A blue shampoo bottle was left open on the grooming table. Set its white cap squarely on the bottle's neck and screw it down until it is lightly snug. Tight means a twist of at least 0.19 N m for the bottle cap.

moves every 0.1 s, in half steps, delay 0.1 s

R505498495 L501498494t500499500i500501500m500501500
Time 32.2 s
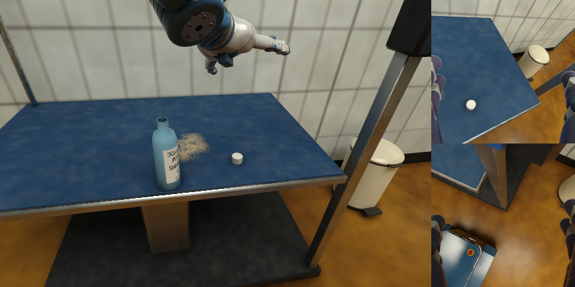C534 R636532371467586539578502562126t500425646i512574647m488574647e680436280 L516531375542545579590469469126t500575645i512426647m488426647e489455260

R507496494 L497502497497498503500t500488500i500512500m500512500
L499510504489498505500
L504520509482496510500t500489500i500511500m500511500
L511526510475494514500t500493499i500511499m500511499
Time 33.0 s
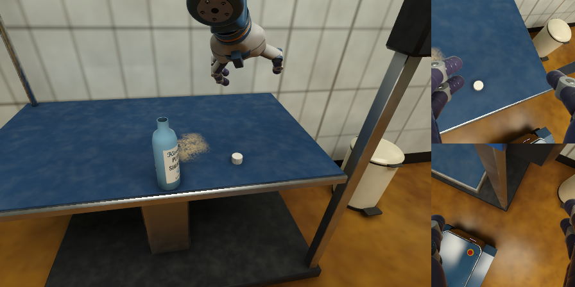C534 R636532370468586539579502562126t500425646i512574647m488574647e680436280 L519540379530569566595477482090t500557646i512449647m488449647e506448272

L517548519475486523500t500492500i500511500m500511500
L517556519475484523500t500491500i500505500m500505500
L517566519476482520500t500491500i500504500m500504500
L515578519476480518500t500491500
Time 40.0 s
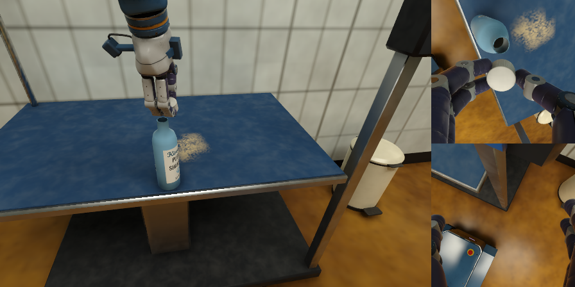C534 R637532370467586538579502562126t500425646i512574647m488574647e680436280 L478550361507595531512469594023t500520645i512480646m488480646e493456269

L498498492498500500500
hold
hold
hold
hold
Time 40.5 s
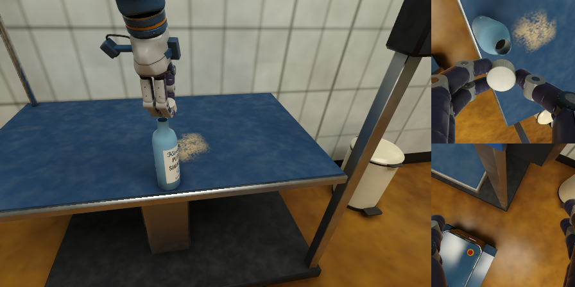C534 R636532370468586538579502562126t500425646i512574647m488574647e680436280 L477550361507595530512469595023t500520645i512480646m488480646e492457269

hold
L498498492
L498498490
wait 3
L487504497
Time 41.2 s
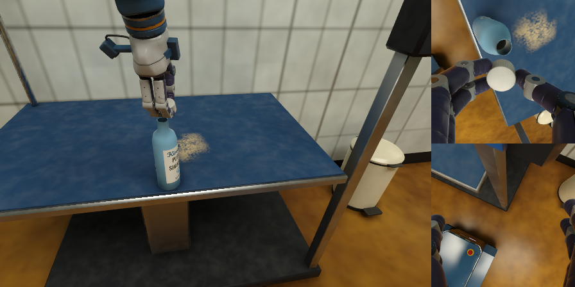C534 R636532370468586538579502562126t500425646i512574647m488574647e680436280 L477550361507595530512470595023t500520645i512480646m488480646e492457269

L476510502
L474514504
L482514502
L489512498
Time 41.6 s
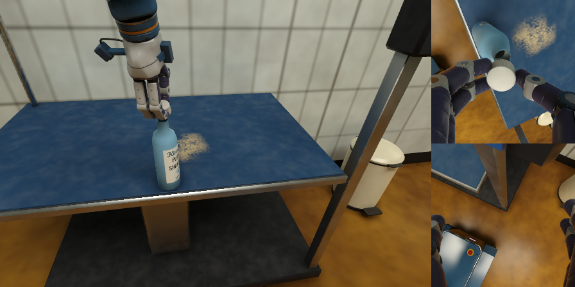C534 R636532370468586538579502562126t500425646i512574647m488574647e680436280 L473552362507595530512470595023t500520645i512480646m488480646e491460272

L495510495
L496512493
L498512492
L501508494
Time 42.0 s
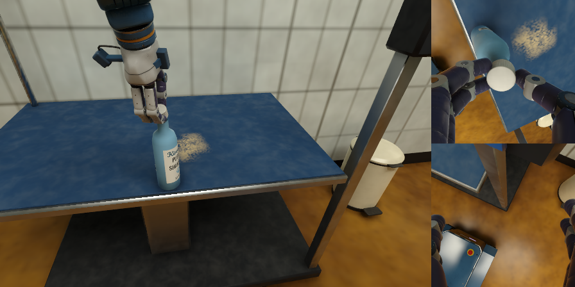C534 R637532370468586538579502562126t500425646i512574647m488574647e680436280 L472555363507595530512470595023t500520645i512480646m488480646e491461273

L501504496
L501502498
L500502500496498501500
L500502502486498503500
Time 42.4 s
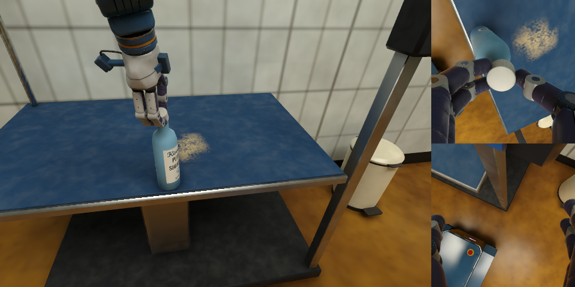C534 R637532370468586538579502562126t500425646i512574647m488574647e680436280 L472557364507595530512470595023t500520645i512480646m488480646e492462275

L500502502479500505500
L502504500475500506500
L501506498473500506500
L501508498473500506500
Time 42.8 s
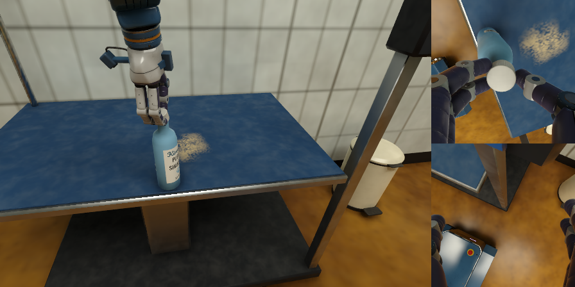C534 R637532370468586539579502562126t500425646i512574647m488574647e680436280 L473558365504599515512485598023t500520645i512480646m488480646e498464285

L501506496473498506500
L501502494482498504500
L501500494
hold
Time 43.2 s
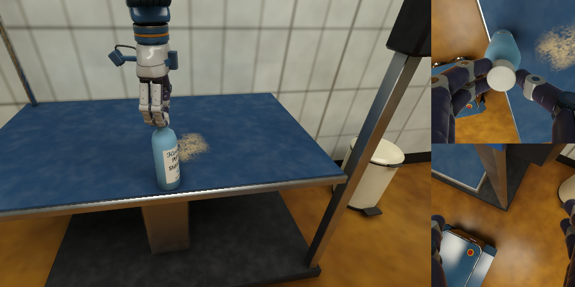C534 R637532371468586538579502562126t500425646i512574647m488574647e680436280 L473559365500600499512500599023t500520645i512480646m488480646e502468292

hold
Lt500490497i500507498m500507499
L499502494t500482493i500513495m500513496
L498508492t500477490i500517493m500517494
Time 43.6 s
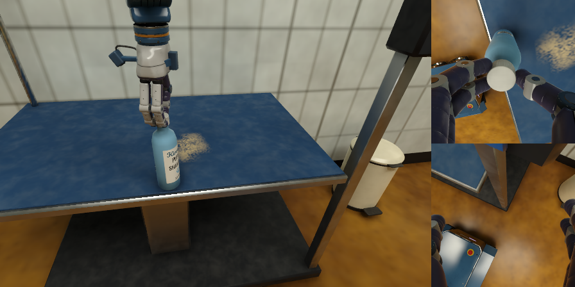C534 R636532370468586538579502562126t500425646i512574647m488574647e680436280 L473559365500600500512500599022t500520645i512480646m488480646e502468292

L500512492i500518494m500518494
L500512492500502500500i500518494
L500514492500516500500m500518494
L500518492500536500500
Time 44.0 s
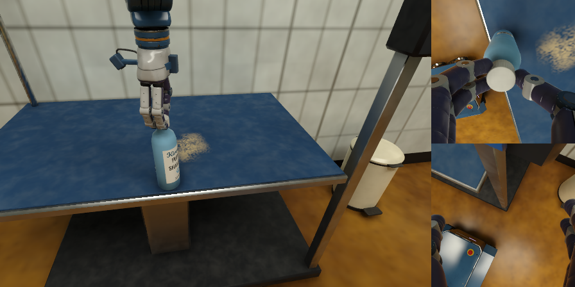C534 R637531370467586539579502562126t500425646i512574647m488574647e680436280 L473561365500600500514500599021t500519645i512481646m488481646e502469292

L498520490500568500500
L498522490498598500500
L500522490498612500500
L500522490498614500500
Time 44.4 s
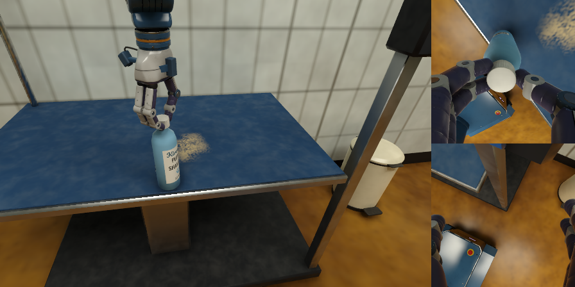C534 R637531370467586539579502562126t500425646i512574647m488574647e680436280 L473561365499600500563500578021t500519645i512481645m488481646e502469293

L497524488498616499500
L497524486498616499500
L497524486498614499500
L497524488498614499500
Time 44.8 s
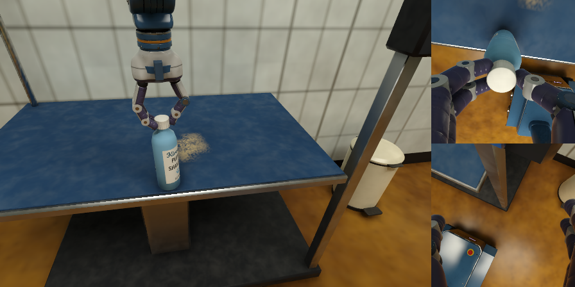C534 R637532370467586539579502562126t500425646i512574647m488574647e680436280 L473561365499600501599501517021t500519645i512482645m488482646e502469292

L495524489498616499500
L495522489498618499500
L495522489498616499500
L493524489498616499500
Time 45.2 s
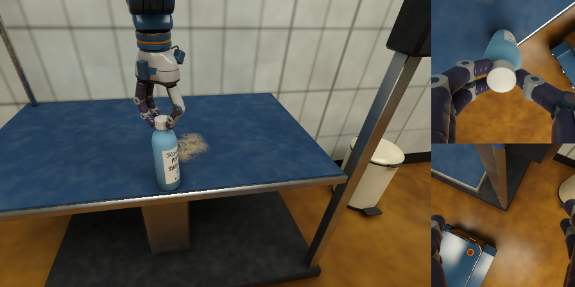C534 R637532370467586539579502562126t500425646i512574647m488574647e680436280 L473562364500600501573501432021t500519644i512481645m488481646e501469292

L493524489496614499500
L493522489496618501500
L496522491498616500500
L494522491498616499500
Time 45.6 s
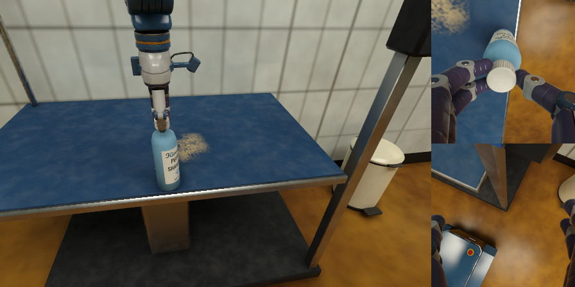C534 R637531370467586539579502562126t500425646i512574647m488574647e680436280 L473562364499600501501501400021t500519644i512481645m488481646e501468291

L494522491496618499500
L494522493496614501500
L494524493498604500500
L494524493498588500500
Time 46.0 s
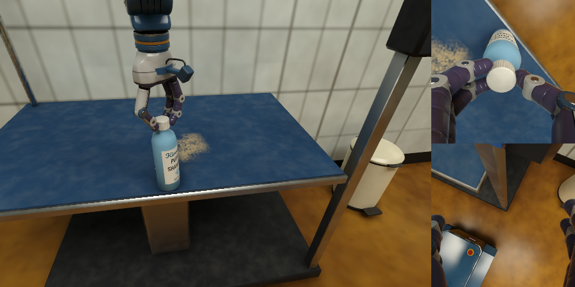C534 R637531370467586539579502562126t500425646i512574647m488574647e680436280 L473562364500600501435500424021t500519644i512481645m488481646e501469292

L494522493496552501500
L496522493
L496522493498504499500
L496522491
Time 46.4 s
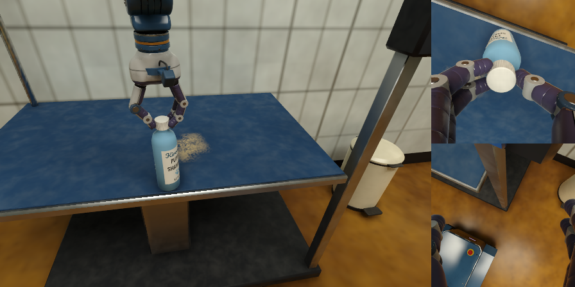C534 R637531370467586539579502562126t500425646i512574647m488574647e680436280 L473562364500600501410500456021t500519644i512481645m488481646e501469292

hold
hold
L496526493496510501500
L496528493498522500500
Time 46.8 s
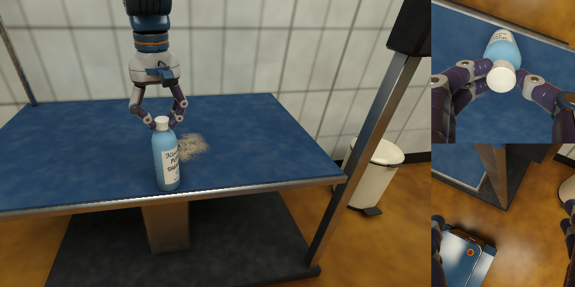C534 R637531370467586539579502562126t500425646i512574647m488574647e680436280 L473562364500600501410501457021t500519644i512481645m488481646e501469292

L496528493498526500500
L496530491498528500500
L496530493496528501500
L496530493496528501500
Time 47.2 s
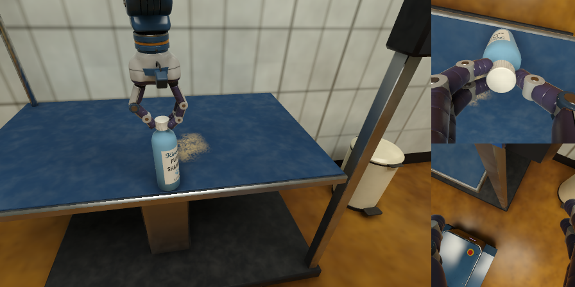C534 R637531370467586539579502562126t500425646i512574647m488574647e680436280 L473562364500600501403500476020t500519644i512481645m488481646e501469292

L496530493496528499500
L496532491498528499500
L496532491498528500500
L496532493498528500500
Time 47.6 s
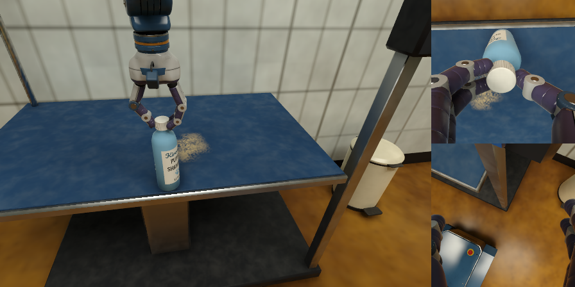C534 R637531370467586539579502562126t500425646i512574647m488574647e680436280 L472562364500600501400500492020t500519644i512481645m488481645e501470292

L496530493496530501500
L496532493496528501500
L496532493496522501500
L496532491498514499500
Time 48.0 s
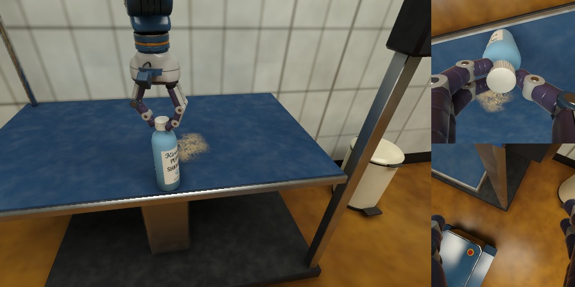C534 R637531370467586539579502562126t500425646i512574647m488574647e680436280 L472562364500600501401499514020t500519644i512481645m488482645e501470292

L495504497500498500500
hold
hold
hold
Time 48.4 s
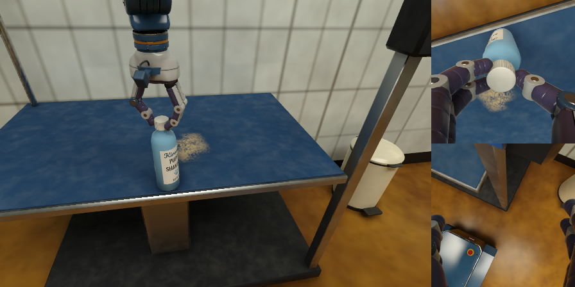C534 R636532370468586538579502562126t500425646i512574647m488574647e680436280 L472562365500600501401500514021t500519644i512481646m488481646e501469292

hold
R503500497
Lt500483493i500513495m500514495
L499502494t500494498i500505499m500505499
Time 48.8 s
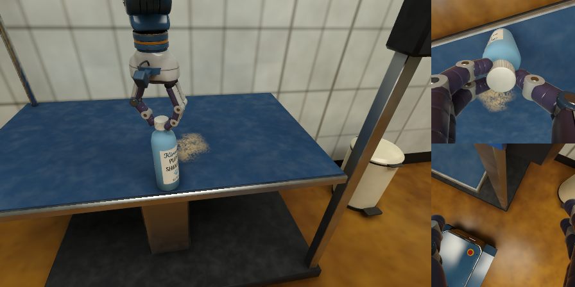C534 R637531370467586539579502562126t500425646i512574647m488574647e680436280 L472562365500600501401500514021t500519644i512481646m488481646e501469292

L499498494t500501500i500499500m500499500
L499498494t500503500i500497500m500497500
L499496494t500504500i500495500m500495500
L499488494502498501500t500518500i500482500m500482500
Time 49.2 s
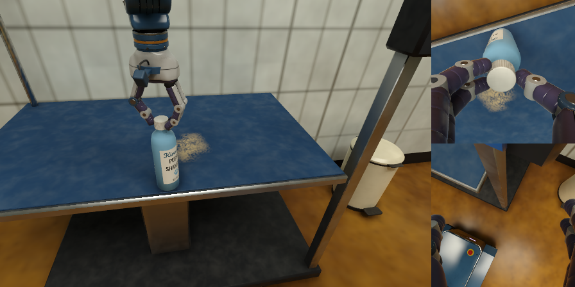C534 R636532370468586538579502562126t500425646i512574647m488574647e680436280 L472562365500600501401500514025t500521645i512479646m488479646e501469292

L501474494505498505500t500525500i500473500m500474500
L500456492510500508500t500520500m500480500
L504442491514500509500t500511500i500488500
L509428487519498510500i500498500
